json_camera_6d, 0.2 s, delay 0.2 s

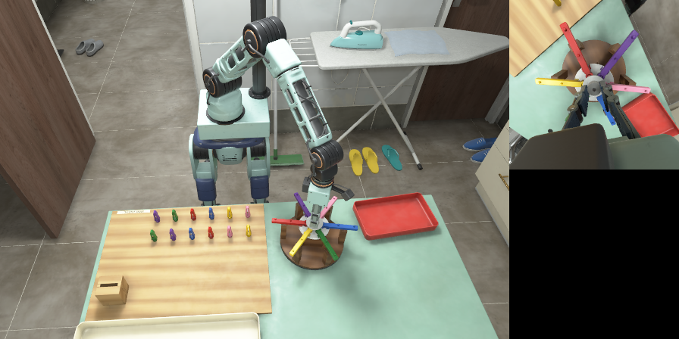R 192 152 1189, 2 68 74, 29 -71 64, 27. Base. Camera 1131, -2 -67 -74
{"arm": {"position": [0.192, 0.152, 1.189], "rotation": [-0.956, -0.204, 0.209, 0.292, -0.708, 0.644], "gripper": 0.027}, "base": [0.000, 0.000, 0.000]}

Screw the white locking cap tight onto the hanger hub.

{"arm": {"position": [0.192, 0.153, 1.191], "rotation": [-0.959, -0.198, 0.203, 0.283, -0.709, 0.646], "gripper": 0.046}, "base": [0.000, 0.000, 0.000]}
